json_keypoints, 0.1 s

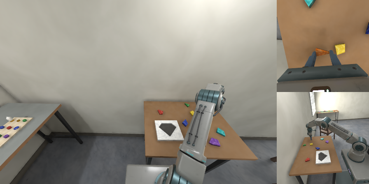R 585 -427 890, 0 -1 -100, -15 99 -1, 45. Base. Camera 10 151 1519, 79 2 -61, 2 -100 0
{"arm": {"points": [584.7, -426.1, 1009.6, 589.6, -459.1, 889.8, 579.8, -394.6, 889.4]}, "base": [0.0, 0.0, 0.000]}

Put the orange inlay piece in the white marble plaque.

{"arm": {"points": [559.9, -383.7, 1014.5, 568.6, -413.4, 894.7, 551.2, -355.5, 894.3]}, "base": [-0.1, 0.0, 0.000]}
